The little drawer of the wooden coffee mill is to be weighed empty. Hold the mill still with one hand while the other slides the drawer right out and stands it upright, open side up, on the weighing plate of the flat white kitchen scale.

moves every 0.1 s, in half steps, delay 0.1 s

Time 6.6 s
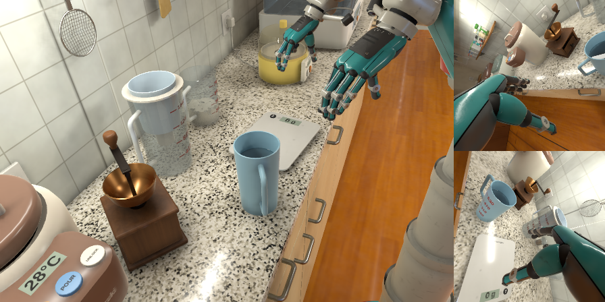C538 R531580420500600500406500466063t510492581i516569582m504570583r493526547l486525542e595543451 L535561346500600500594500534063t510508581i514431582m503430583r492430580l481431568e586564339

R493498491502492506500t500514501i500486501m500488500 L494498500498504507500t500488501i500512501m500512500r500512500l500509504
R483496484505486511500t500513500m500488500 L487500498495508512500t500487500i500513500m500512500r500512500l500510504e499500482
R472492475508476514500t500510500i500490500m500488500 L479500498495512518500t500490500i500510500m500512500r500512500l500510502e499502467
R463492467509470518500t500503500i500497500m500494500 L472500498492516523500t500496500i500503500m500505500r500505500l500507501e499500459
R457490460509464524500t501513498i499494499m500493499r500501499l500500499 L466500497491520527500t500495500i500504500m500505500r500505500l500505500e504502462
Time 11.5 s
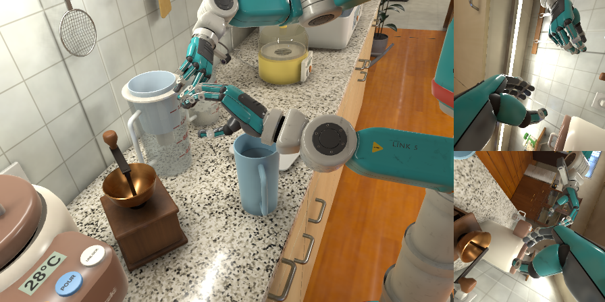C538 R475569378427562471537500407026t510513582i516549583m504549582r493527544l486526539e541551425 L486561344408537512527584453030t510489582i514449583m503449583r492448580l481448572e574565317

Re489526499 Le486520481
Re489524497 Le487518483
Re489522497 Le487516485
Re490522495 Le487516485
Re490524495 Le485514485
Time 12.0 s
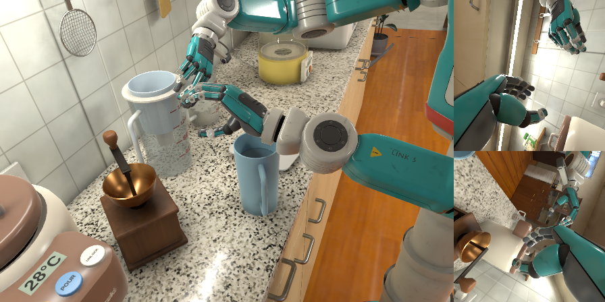C538 R476569378427562471537500407026t510513582i516549583m504549582r493527544l486526539e539558426 L486561344408537512527584453030t510489582i514449583m503449583r492448580l481448572e572571311

Re490524493 Le485512485
Re490522493 Le486512487
Re489522491 Le486512487
R506500498e489522491 L504500499e486510487
Re489520491 Le487508491
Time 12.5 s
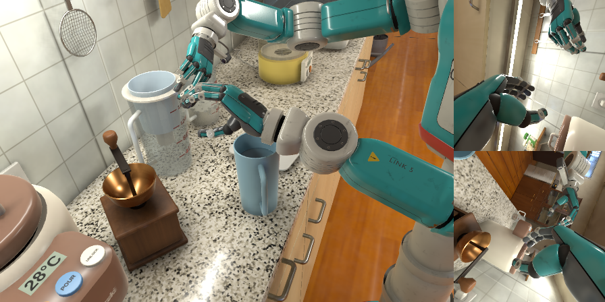C538 R476569378427562471537500407026t510513582i516549583m504549582r493527544l486526539e537564426 L486561344408537512527584453030t510489582i514449583m503449583r492448580l481448572e569575307

Re491514490 Le490506495
Re491512490 Le493506496
hold
R504500499e493506491 Le494502500
Re495506491
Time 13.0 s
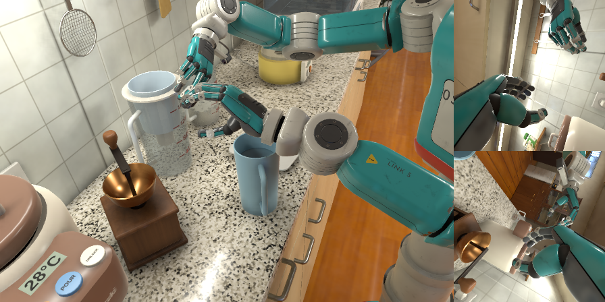C538 R476569378427562471537500407026t510513582i516549583m504549582r493527544l486526539e536568425 L486561344408537512527584453030t510489582i514449583m503449583r492448580l481448572e567577304

hold
hold
hold
hold
Re499488502
Re501478510
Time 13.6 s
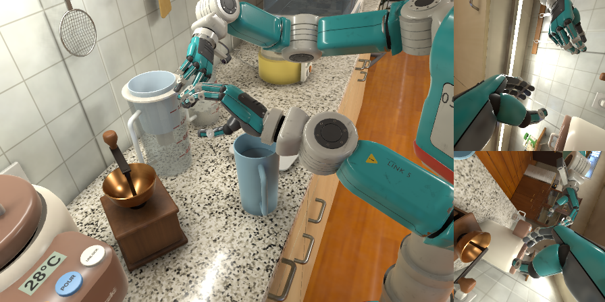C538 R476569378427561471537500407026t510513582i516549583m504549582r493527544l486526539e535569425 L486561344408537512527584453030t510489582i514449583m503449583r492448580l481448572e567577304

Re501474510
Re503472510
Re502472508 L506500498
Re502470506
Re501476502 L504500499
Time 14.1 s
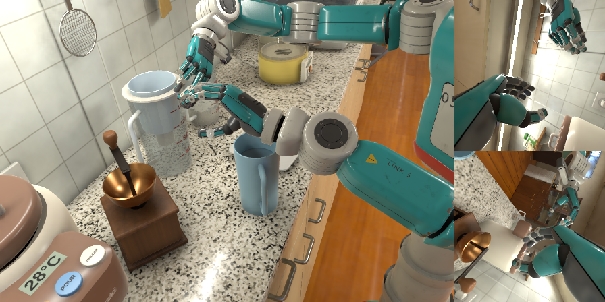C538 R476570378427562471537500407026t510513582i516549583m504549582r493527544l486526539e537562429 L486562344408537512527584453030t510489582i514449583m503449583r492448580l481448572e567577304

Re500476500
Re499476498 Le497498505
hold
hold
hold
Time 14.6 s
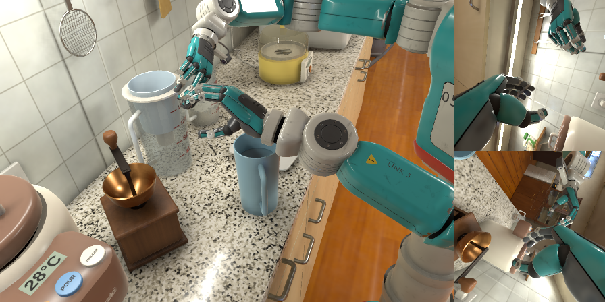C538 R476570378427561471536499407026t510513582i516549583m504549582r493527544l486526539e538556431 L486562344408537512527584453030t510489582i514449583m503449583r492448580l481448572e567577304

hold
R506502498e496504493 L504502499e497504503
R506510498e493522491 L504510499e497514503
R504522499e493542490 L504522499e497526503
R504534499e490556488 L504534499e497538503
R504544499e491564490 L504544499e497548505
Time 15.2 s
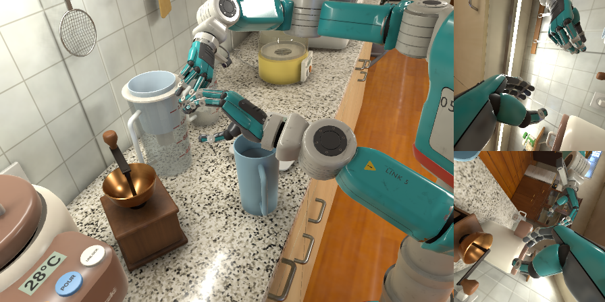C538 R476572378427562471537500407026t510513582i516549583m504549582r493527544l486526539e537560431 L486564344408537512527584453030t510489582i514449583m503449583r492448580l481448572e567581304

R506552498e493566490 L504550499e498554507
R506546498e493558491 L504546499e497550505
R504540499e493552490 L504540499e496544501
R504538499e493552490 L506538498e494542502
R504540499e493552490 L504540499e496544501
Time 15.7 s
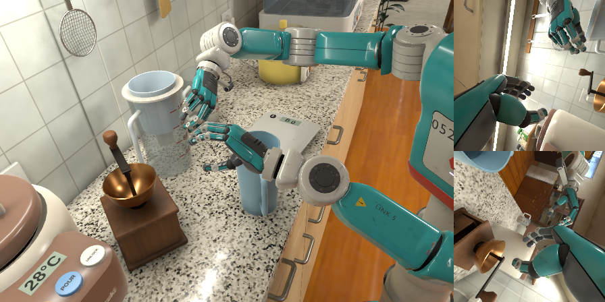C538 R475585378427562471537500407026t510513582i516549583m504549582r493527544l486526539e536577430 L486577344408537512527584453030t510489582i514449583m503449583r492448580l481448572e567594305

R506542498e493552491 L504542499e494544502
R506542498e493552491 L504542499e496546501
R504538499e493550490 L504538499e494544502
R504538499e493550490 L504538499e494542502
R504536499e493548490 L504536499e496540499
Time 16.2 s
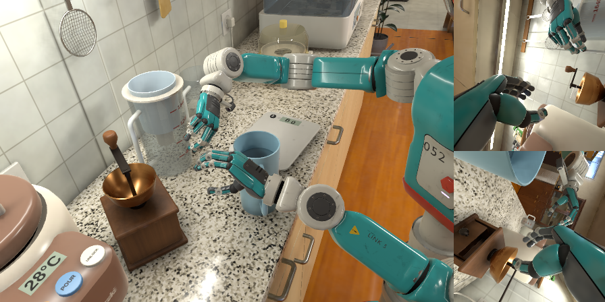C538 R475596378427562471537500407026t510513582i516549583m504549582r493527544l486526539e535591430 L486589344408537512527584453030t510489582i514449583m503449583r492448580l481448572e566607304

R504536499e493546491 L504538499e496542499
R506540498e493550491 L504540499e496546501
R504540499e493550491 L504540499e494544502
R504540499e493550490 L504540499e496544501
R504536499e493548490 L504536499e496542501
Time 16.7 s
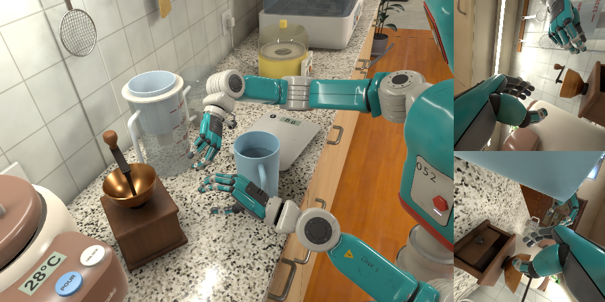C538 R475607378427562471537500407026t510513582i516549583m504549582r493527544l486526539e534604429 L486600344408537512527584453030t510489582i514449583m503449583r492448580l481448572e566619304

R504534499e493546490 L504534499e494540502
R506532498e491546490 L506532498e494540500
R506524498e490544488 L506524500e491536498
R504512499e490532486 L504512501e492522500
Re494516487 L504502499e495508504
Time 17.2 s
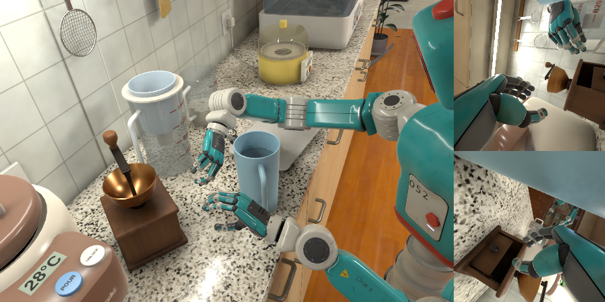C538 R476617378427562471537500407026t510513582i516549583m504549582r493527544l486526539e533617428 L486609344408537512527584453030t510489582i514449583m503449583r492448580l481448572e565630304

hold
hold
hold
R504500499
Re499490502
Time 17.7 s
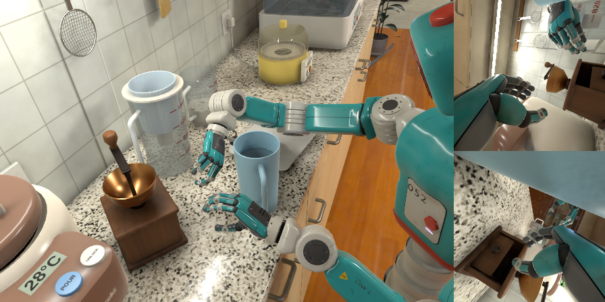C538 R476617378427561471537500407026t510513582i516549583m504549582r493527544l486526539e533619427 L486609344408537512527584453030t510489582i514449583m503449583r492448580l481448572e564632304

Re501478512
Re502470514
Re503472512
Re503470510
Re499472504
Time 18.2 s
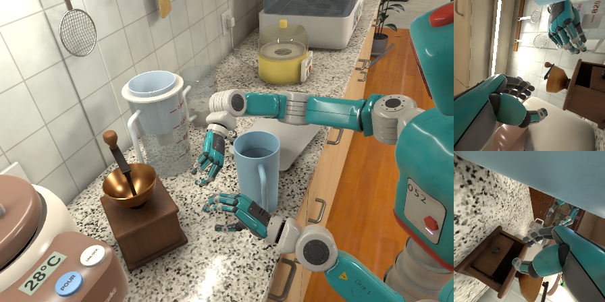C538 R476617378427562471537500407026t510513582i516549583m504549582r493527544l486526539e534613431 L486609344408537512527584453030t510489582i514449583m503449583r492448580l481448572e564632304

Re501474504
Re501474502
Re501472502
hold
hold
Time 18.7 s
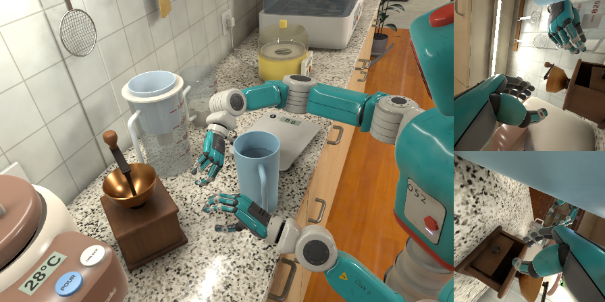C538 R476617378427561471537499407026t510513582i516549583m504549582r493527544l486526539e535605433 L486609344408537512527584453030t510489582i514449583m503449583r492448580l481448572e564632304

hold
R498508494 L491504505
R491518492501500498500 L479512512
R485528490501500496500 L468518518
R480534487501502496500 L458522520
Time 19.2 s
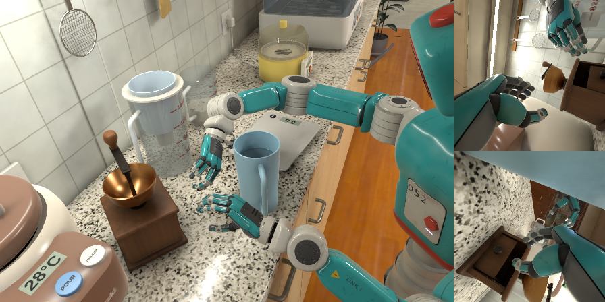C538 R474620377428563471537499407026t510513582i516549583m504549582r493527544l486526539e535605432 L482611346408537512527584453030t510489582i514449583m503449583r492448580l481448572e563632306

R475538484501502496500 L449526525501500502500
R474540482501502496500 L448526528
R474534482501500496500 L456520529
R476524482501500498500 L467512530
R483516484 L480506524
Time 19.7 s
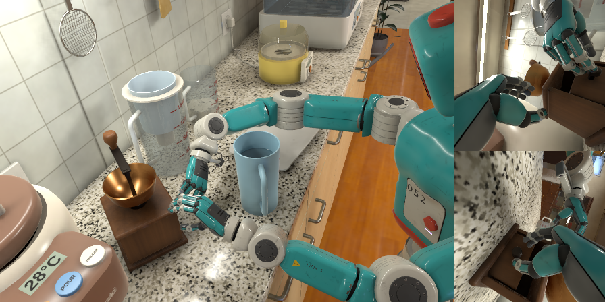C538 R466630373430566472536498407026t510513582i516549583m504549582r493527544l486526539e530609424 L468617353408536513526584453030t510489582i514449583m503449583r492448580l481448572e556628320

R491510490 L490504517
R498504494
L505498503
hold
hold
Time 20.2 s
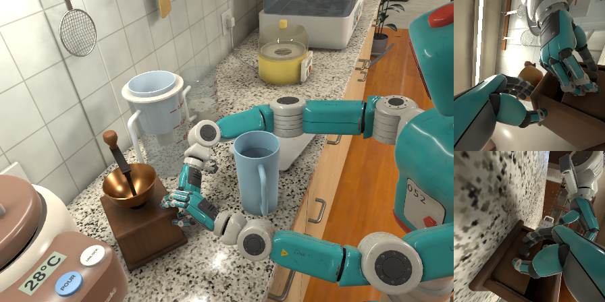C538 R463632371430566472536499407026t510513582i516549583m504549582r493527544l486526539e528610418 L465618357408536512526584453030t510489582i514449583m503449583r492448580l481448572e553623328

L510498497
hold
R506496500t500505500i500495500m500496500 Lt500495500i500505500m500506500r500505500l500505500
R507496502 L509498495
R507496502t500505500i500495500m500496500 L511498495t500495500i500505500m500506500r500505500l500505500
Rt500504500i500495500m500496500 Lt500496500i500505500m500506500r500505500l501505500
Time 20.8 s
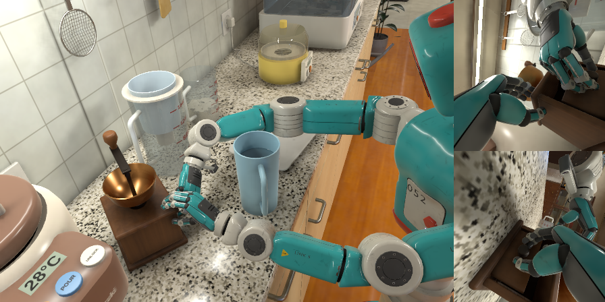C538 R463632372430566472536499407020t510516582i516545583m504546582r493527544l486526539e528610418 L465618357408536512526584453023t510486582i514452583m503453583r492452580l481451572e553623328

Rt500504500i500495500m500496500 Lt500496500i500505500m500506500r500505500l501505500
Rt500504500i500494500m500496500 L508498498t500496500i500506500m500506500r500505500l500505500
Rt500499500i500499500m500495500 Lt500496500i500501500m500506500r500505500l500505500
Rt500505499i499497499m500499500 Lt500495500i500500499m500506499r500505500l500505500
Rt501512496i499495498m500497498r500500499l501500499 Lt500495500m500501499r500505500l500505500
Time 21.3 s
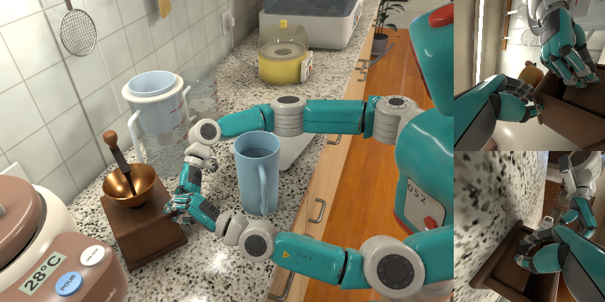C538 R463632372430566472535499407013t510518583i516541584m504541583r493527544l486526539e528610418 L466618356407536512526584453012t510480582i514456584m503461584r492459580l482458572e553624327

Rt501513496i499495498r500500498l501500498 Lt500498499i500503499m500503498r500506500l500506500
Lt500494498i500507499m500505498l500504500
Ri498493498m500495498r500500498 Lt501489496i500509498m500507497
Rr500500498l500500498 Lt501486495i500510498m501508497
R511498501t501511497
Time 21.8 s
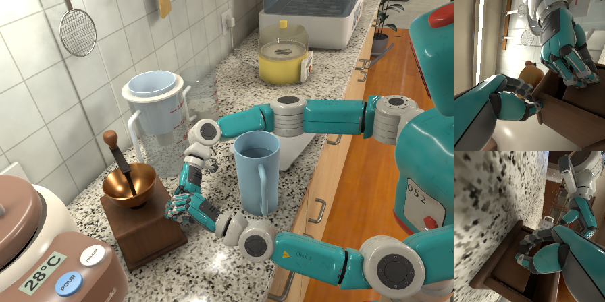C538 R463632372430566472535499407011t510520582i516541583m504542582r493527542l486526537e528610418 L466618356407536512526584453009t510478582i514457583m502461584r492466581l482465572e553624327

R516498506r500500498 Li499509497
R524498510t501512496i499492497m499494498l500500498
R531498514r500500498
R536498517t501513496l500501499
R536498517
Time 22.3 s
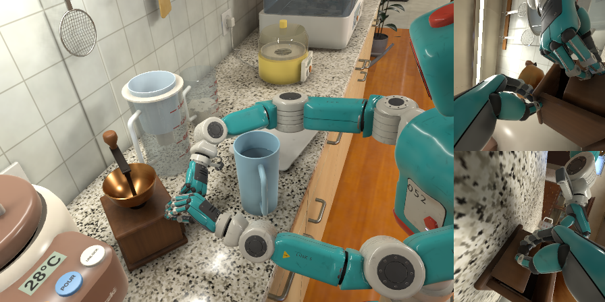C538 R467632374430566473535499407010t510520582i516540583m504541582r493527539l486526535e530611424 L466618356407536512526584453008t511477582i513458583m503461584r492467581l482466572e553624327

R534498515r500501499
R527498513t501514496l500501499
R519498507
Rt501514495r500501499
Ri498492497
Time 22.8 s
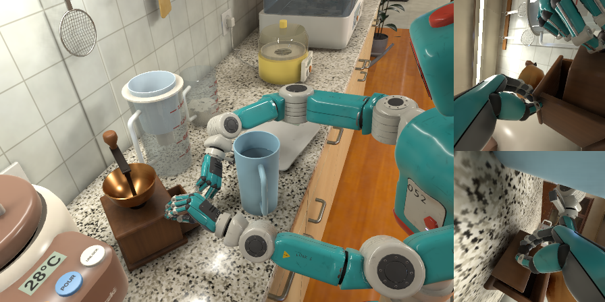C538 R474632378430566473535499406010t510520582i516540583m503541582r494528537l486527534e534611432 L466618356407536512526584453008t511477582i513458583m503461584r492467581l482466572e553624327

Rm500494497
Rt501514495i498491497
hold
Lt499487495m500508496
R502498499
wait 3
Rt501507498i499496499m500497499 Lt501481491i500511497m501510496
Rt499500500i500499500m500499500 Lt502478489i500513496m501510495
Rt500498500i500502500m500502500 Lt502477488i500514495m501511495r500501500l500501500
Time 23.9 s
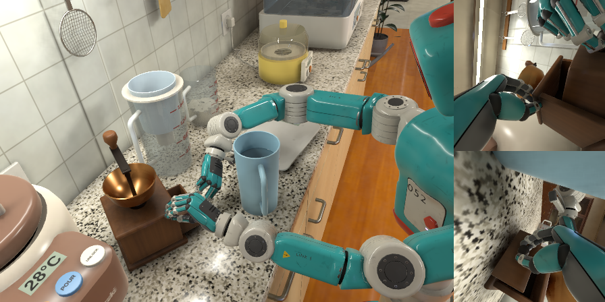C538 R474632378430566472535499407010t510520582i515540583m503541582r494528537l486528533e534611432 L466618356407536512526584453007t510477582i513458583m502462584r492467581l482466572e553624327

Rt500496500i500504500m500504500 Lt503479489
R502498499t500496500i500507500m500506500r500500501l500500501 Lt505483492i500515494m502511495
Rr500498502l500499503
Ri500503500m501502500r500499504
Rr500499502l501499504
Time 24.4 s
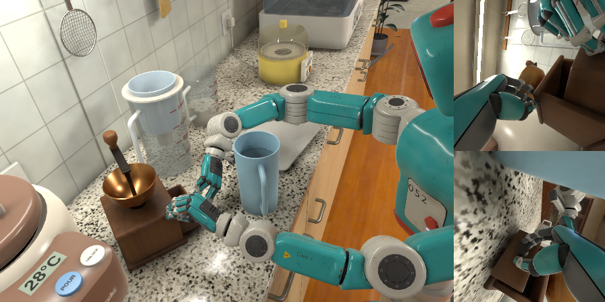C538 R474632378430566472535499407021t509515582i516547583m503546583r494528538l485527534e534611432 L466618356407536512526584453001t508473580i514459583m500464583r492468580l482466572e553623327

R504496501496504495500t501500500i500499500r500500502l500500502 Lt505482491
R507488502490510486500l500500501
R510478505482518474500r500500501l500500501 Lt505481489m503508496
R512470507477526463500r500500501
R512470507473532458500r500500501
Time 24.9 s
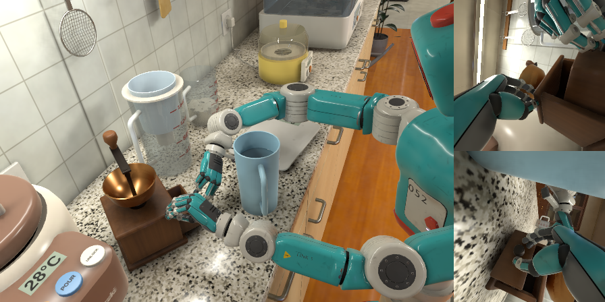C538 R475629378435571472528488405022t510515582i516547583m504547583r494527541l486526538e535610433 L466618356407536512526584453001t508472581i515459583m501464583r492468580l482467572e553623327

R507472509471532456500r500500501 Lt505485492i498513495m501508496
R496478507470532454500r500500501 Lt504495498i499509497m500507497
R485488504470534454500r500500502l500499501e490488486 Lt504501501i499505498m500505497
R476494505470534454500e486492479
R474494503470532454500
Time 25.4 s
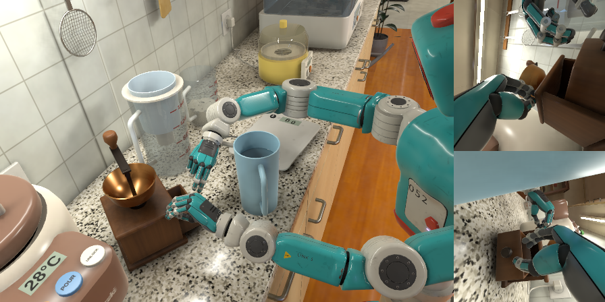C538 R475624380460585468487460409022t510515582i516547583m504547583r494527543l486526539e535607433 L466618356407536512526584453000t506468578i514460583m503464584r492468580l482467572e553623327

R476496503470532454500
R476496503470534454500 Li500504499m500504498
R478502504473530458500
R482514503477524465500
R490524503485518477500
